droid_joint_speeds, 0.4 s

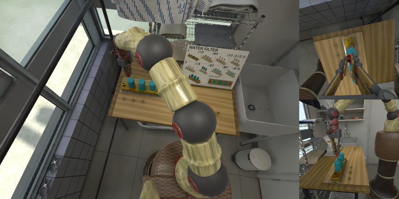R joints -32 42 23 63 0 51 137, 649 382 242, 0 0 -100, 96 -27 0, 12. Torso joints 400. Base. Camera 42 200 1069, 44 2 -90, 5 -100 0

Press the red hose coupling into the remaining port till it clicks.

[-0.10, 0.43, -0.10, -0.37, 0.00, 0.04, 0.10, 1.00, 0.000, 0.000, 0.000, 0.000]
